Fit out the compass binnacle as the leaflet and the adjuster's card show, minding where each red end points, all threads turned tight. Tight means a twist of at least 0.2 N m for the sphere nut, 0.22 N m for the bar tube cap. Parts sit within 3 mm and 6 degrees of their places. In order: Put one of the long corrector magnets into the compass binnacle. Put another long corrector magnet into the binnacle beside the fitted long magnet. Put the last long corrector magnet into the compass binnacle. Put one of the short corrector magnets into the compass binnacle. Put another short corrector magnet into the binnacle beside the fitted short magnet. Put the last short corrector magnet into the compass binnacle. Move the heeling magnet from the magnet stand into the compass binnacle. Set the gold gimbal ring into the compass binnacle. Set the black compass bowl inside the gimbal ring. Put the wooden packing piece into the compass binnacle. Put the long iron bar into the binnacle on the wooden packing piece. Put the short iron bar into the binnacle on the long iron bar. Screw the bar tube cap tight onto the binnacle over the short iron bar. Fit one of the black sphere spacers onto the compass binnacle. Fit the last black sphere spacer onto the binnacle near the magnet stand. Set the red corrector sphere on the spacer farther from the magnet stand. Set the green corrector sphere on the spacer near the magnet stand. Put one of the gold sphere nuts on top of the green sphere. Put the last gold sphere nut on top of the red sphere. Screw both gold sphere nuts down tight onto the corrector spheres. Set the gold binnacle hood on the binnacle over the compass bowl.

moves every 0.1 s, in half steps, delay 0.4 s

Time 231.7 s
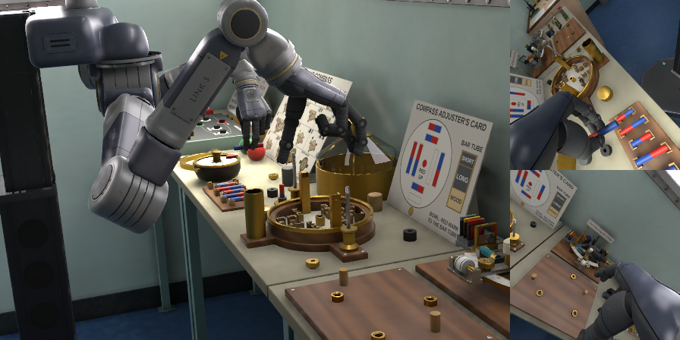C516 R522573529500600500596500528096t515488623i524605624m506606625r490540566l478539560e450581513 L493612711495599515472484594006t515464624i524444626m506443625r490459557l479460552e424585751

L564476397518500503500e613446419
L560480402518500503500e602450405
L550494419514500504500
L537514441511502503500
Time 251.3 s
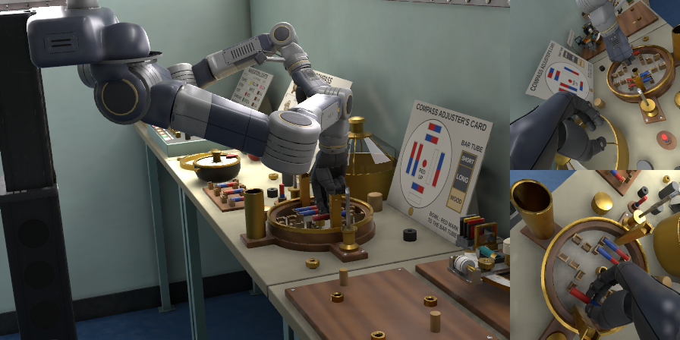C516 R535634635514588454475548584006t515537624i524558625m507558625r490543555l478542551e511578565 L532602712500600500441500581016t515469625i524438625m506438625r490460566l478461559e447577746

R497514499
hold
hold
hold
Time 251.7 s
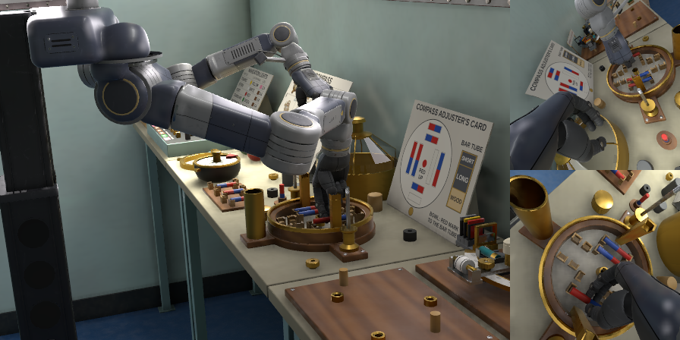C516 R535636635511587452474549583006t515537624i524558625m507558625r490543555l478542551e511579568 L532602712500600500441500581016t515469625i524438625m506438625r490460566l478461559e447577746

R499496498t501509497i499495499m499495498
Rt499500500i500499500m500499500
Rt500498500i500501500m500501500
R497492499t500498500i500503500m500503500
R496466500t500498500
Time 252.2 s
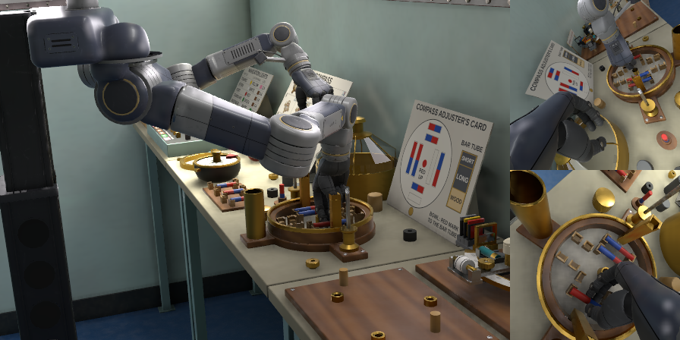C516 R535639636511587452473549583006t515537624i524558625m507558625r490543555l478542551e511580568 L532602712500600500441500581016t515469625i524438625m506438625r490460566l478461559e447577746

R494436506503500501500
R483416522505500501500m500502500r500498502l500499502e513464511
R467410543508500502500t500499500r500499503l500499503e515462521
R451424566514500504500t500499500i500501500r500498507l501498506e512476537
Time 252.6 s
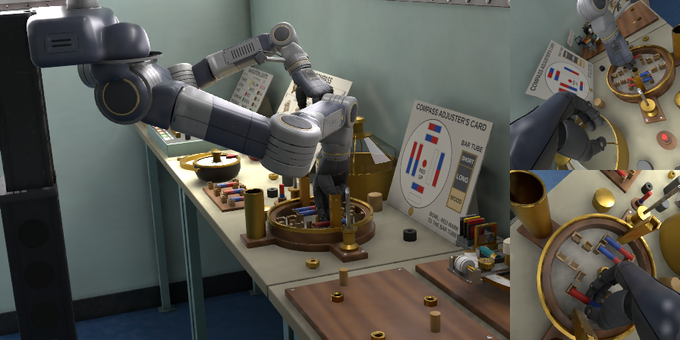C516 R535638636511587452473549583010t515534624i524559625m507559626r490543555l478542551e511580568 L532602712500600500441500581016t515469625i524438625m506438625r490460566l478461559e447577746

R440448584516500504500l500500504e508492544
R434472593519500505500r500499503l500500502e504504551
R433488595522500506500r500500502l500500502e500514551
R433502595522500506500r500500502e496520551
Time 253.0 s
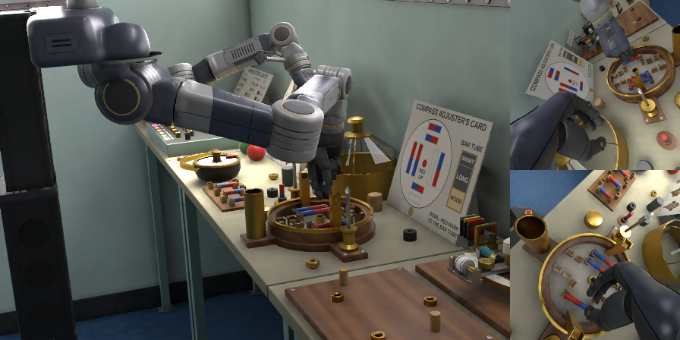C516 R531621641510589456473545585014t515533624i524561626m507562625r490542557l478541552e513573570 L532602712500600500441500581016t515469625i524438625m506438625r490460566l478461559e447577746

R430510595522500506500e492524553
R430516595522502506500r500500502l500500502e489526555
R432520594522502506500r500500502e486528555
R434524593521500504500l501500501e481530555
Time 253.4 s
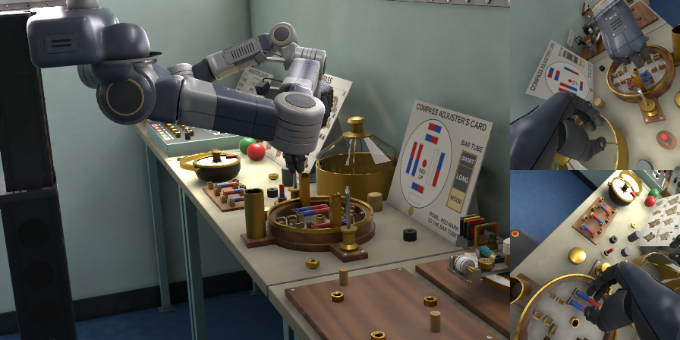C516 R517614662507595469471531591015t515532624i524562626m507562626r490541562l478540556e514573580 L532602713500600500441500581016t515469625i524438625m506438625r490460566l478461559e447577746

R434528593521500504500e478530557
R434532593521500504500e474530555
R437536591521500504500e472528554
R440542584521500504500
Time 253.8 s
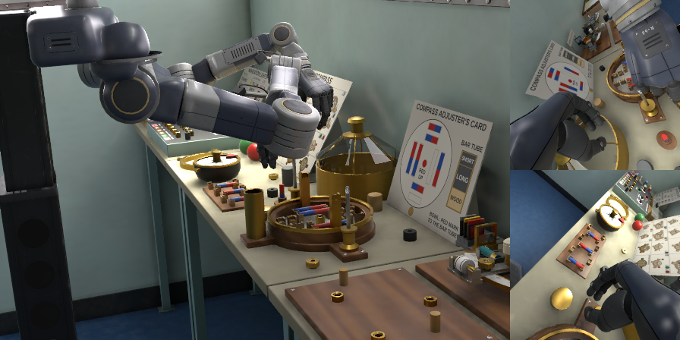C516 R502618684502599485471515594015t515532624i524562626m507562626r490541565l478540559e512578592 L532602713500600500441500581016t515469625i524438625m506438625r490460566l478461559e447577746

R448548573518500503500
R466550548513502502500
R484546524509502499500
R494528506
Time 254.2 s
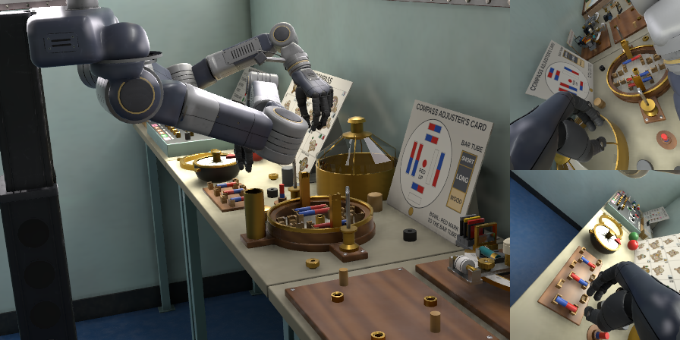C516 R489624703499600498470502595015t515532624i524562626m507562626r490541566l479540559e507584606 L532602713500600500441500581016t515469625i524438625m506438625r490460566l478461559e447577746

hold
hold
hold
R498510497
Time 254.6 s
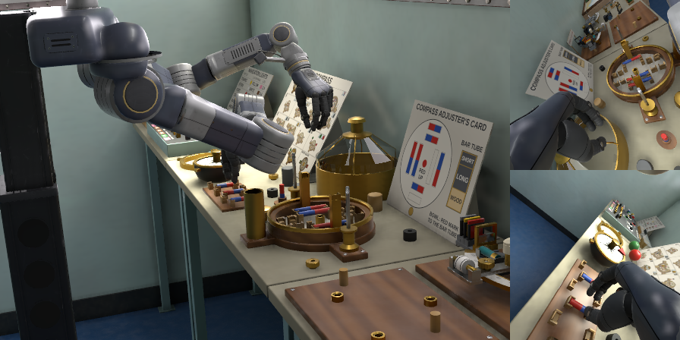C516 R479635718497600509471491595015t515532624i524562626m507562626r490541566l479540559e500590613 L532602713500600500441500581016t515469625i524438625m506438625r490460566l478461559e447577746

R500522496
R500528496
R498528497
R498518497
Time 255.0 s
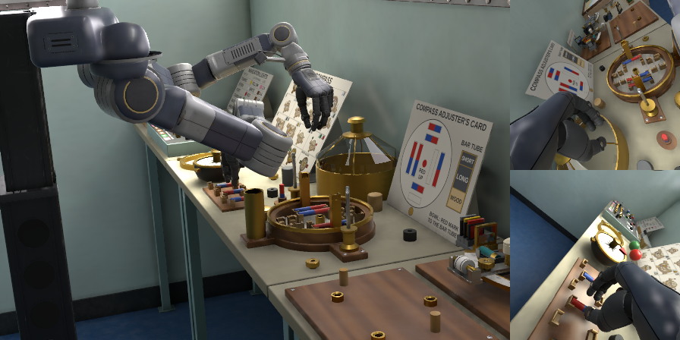C516 R479636719497599510471490595015t515532624i524562626m507562626r490541566l479540559e500591612 L532602713500600500441500581016t515469625i524438625m506438625r490460566l478461559e447577746

hold
hold
hold
Rt500505500i500494500m499494500
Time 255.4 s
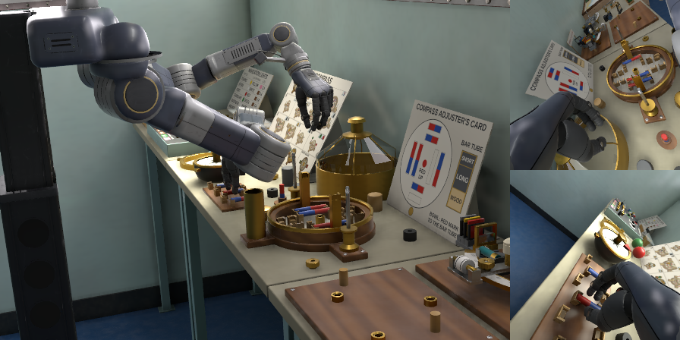C516 R479642718497599510471490595015t515532624i524562626m507562626r490541566l479540559e498594612 L532602713500600500441500581016t515469625i524438625m506438625r490460566l478461559e447577746

R499500498
Rt500505500i500494500m500494500
Rt500503499i499498499m500498499
Rt501512496i499495498m500496497r500500498l500500499
R500496496t502519493i498492497m499493496r500500497l500500497e504494500
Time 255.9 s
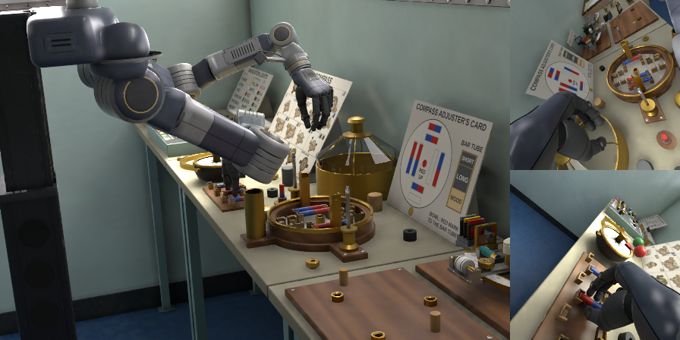C516 R479643718497599510471490595013t515533624i524561626m507562626r490541566l479540559e498594612 L532602713500600500441500581016t515469625i524438625m506438625r490460566l478461559e447577746

R499472491501502502500t502521492i498490496m499491495e512486493
R500444481503508501500i498489496m499490496r500500497
R508434458505522501500r500500497l501501498
R514436434508536502500l501501498
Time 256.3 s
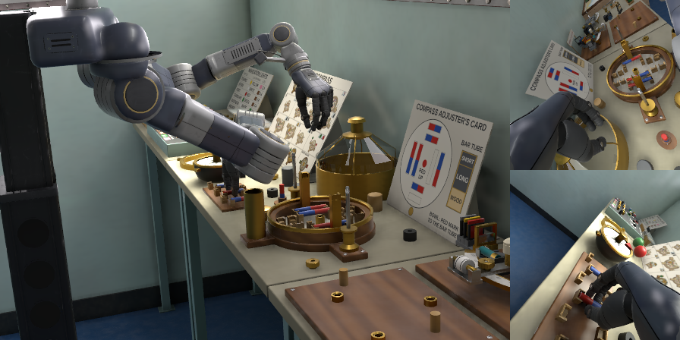C516 R479643718497599510471490595007t515535624i524558626m506558625r490541565l479540559e498594612 L532602713500600500441500581016t515469625i524438625m506438625r490460566l478461559e447577746

R523446421510542501500r500500497l501501498
R529454420512546500500l500500498
R536462423512548500500r500501497l500500498
R541466424511548498500e480536431
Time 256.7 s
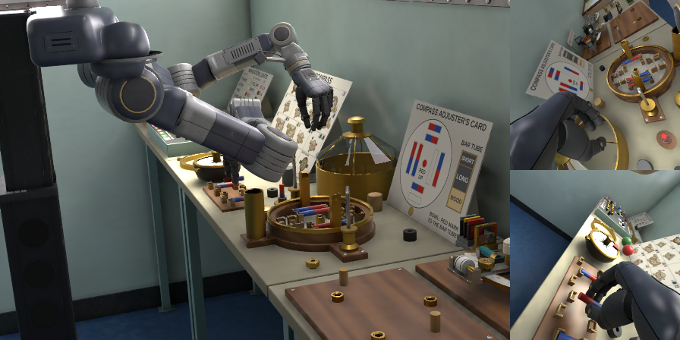C516 R481632712498599513483487598006t515536624i524557625m506558625r490541561l479540555e502592606 L532602713500600500441500581016t515469625i524438625m506438625r490460566l478461559e447577746

R549470427510546497500r500501498l500501498e476532435
R555472428510546497500e471532443
R561476431509546495500r499501498e470530453
R566480435509544495500e470526462
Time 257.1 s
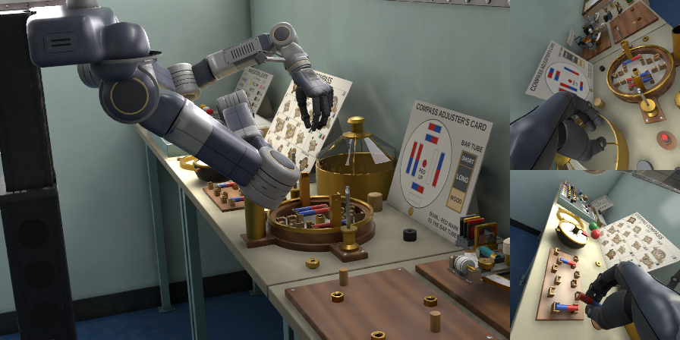C516 R488622695504597522517477596006t515536624i524557625m506558625r490541558l479541553e501600588 L532602712500600500441500581016t515469625i524438625m506438625r490460566l478461559e447577746

R571482439508544493500e472522468
R575486442507544491500e473520474
R578492447507542491500e476516479
R580496450507542491500e479514484
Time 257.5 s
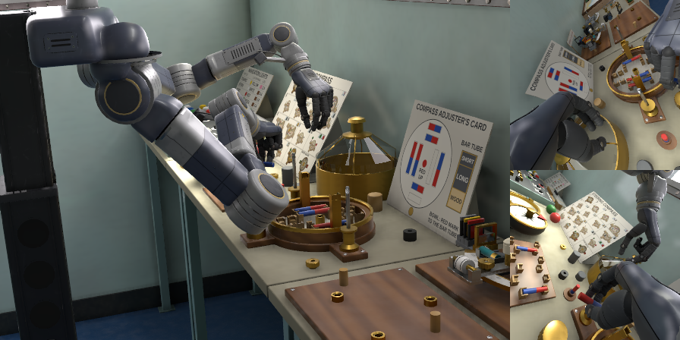C516 R500617682514595527545470584006t515536624i524557625m506558625r490542557l478542551e495607575 L532602713500600500441500581016t515469625i524438625m506438625r490460566l478461559e447577746

R584504450505540492500e482512490
R586514454505538492500e483512494
R585526459504536491500e483514499
R581540464504534491500e482514501
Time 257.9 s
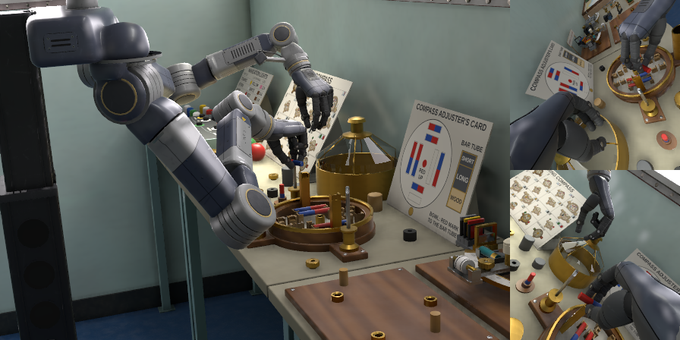C516 R519613668529592526570461560006t515536624i524557625m506558625r490542556l478542551e489611569 L532602713500600500441500581016t515469625i524438625m506438625r490460566l478461559e447577746

R567558472502528492500e478516502
R548570479501520495500e473518502
R523566488501510497500e475516501
R509550495501504497500e479512501
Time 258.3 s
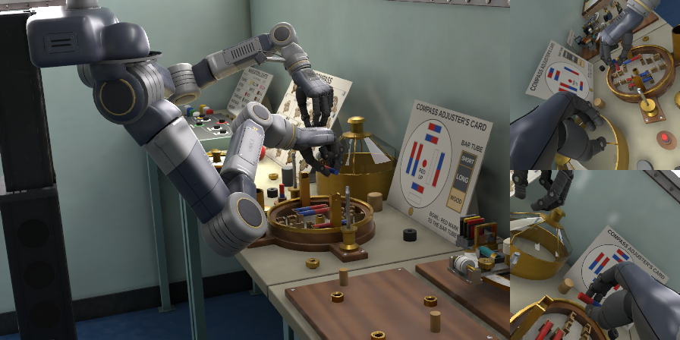C516 R539618658541589519581455536006t515536624i524557625m506558625r490542556l478542551e484614567 L532602713500600500441500581016t515469625i524438625m506438625r490460566l478461559e447577746

R501528497
hold
hold
hold
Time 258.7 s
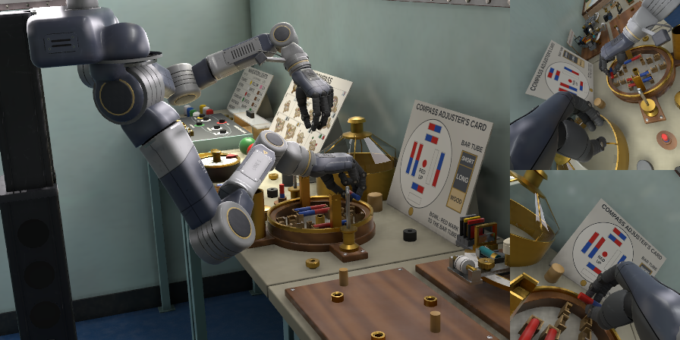C516 R549632655546588514584452525006t515536624i524557625m506558625r490542556l478542551e479618567 L532602713500600500441500581016t515469625i524438625m506438625r490460566l478461559e447577746

R498504501501502502500
R498512504503504501500
R497520502
R497522499
hold
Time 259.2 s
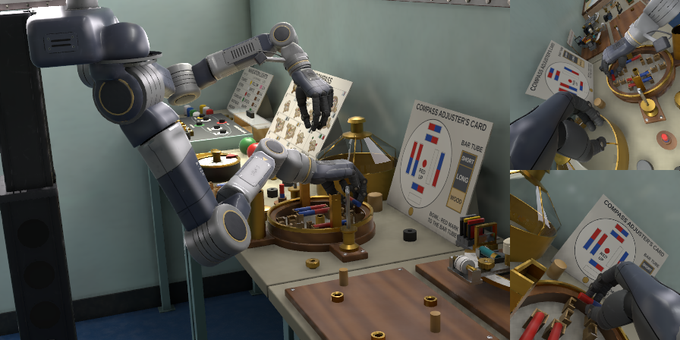C516 R549634654547587514584451525006t515536624i524557625m506558625r490542556l478542551e477619567 L532602713500600500441500581016t515469625i524438625m506438625r490460566l478461559e447577746

R498502497
hold
hold
Rt502515495i498492497m500493497r500501500
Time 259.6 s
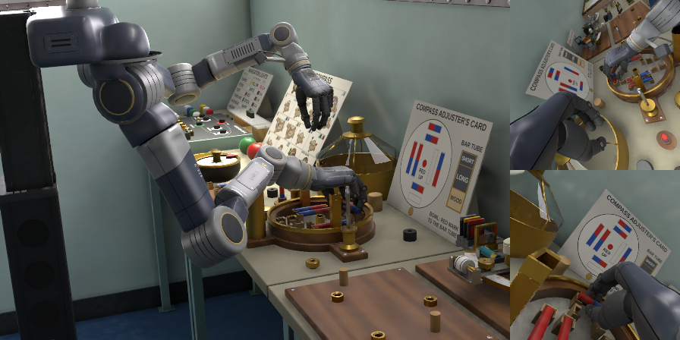C516 R549639655547587514584451523006t515536624i524557625m506558625r490542556l478542551e475620568 L532602713500600500441500581016t515469625i524438625m506438625r490460566l478461559e447577746

R499496498t501505499i499497499m500498499
Rt500499500i500501500m500501500r500499500
R499494498t500498500i500502500m500502500r500499500
R496472493499500503500t500497500i500504500m500503500
R494446485498500508500m500503500e529482494
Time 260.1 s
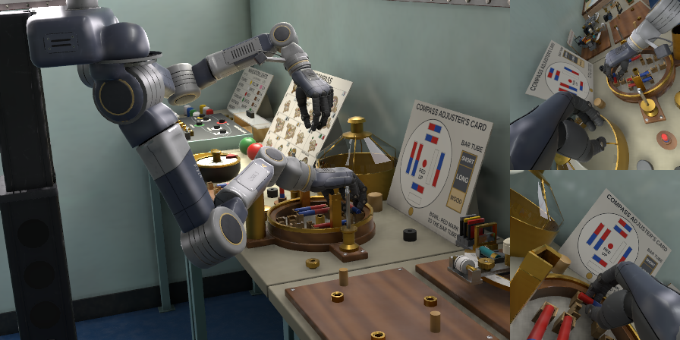C516 R549639655547587514584451523006t515536624i524557625m506558625r490542556l478542551e475620568 L532602713500600500441500581016t515469625i524438625m506438625r490460566l478461559e447577746

R489428469495500519500i500503500r500500502l500499501e545470490
R484418454490500529500r500500504e554462489
R480416447488498535500r500499503l500498505e560454492
R479418445489498537500r500499506l500499503e564448495
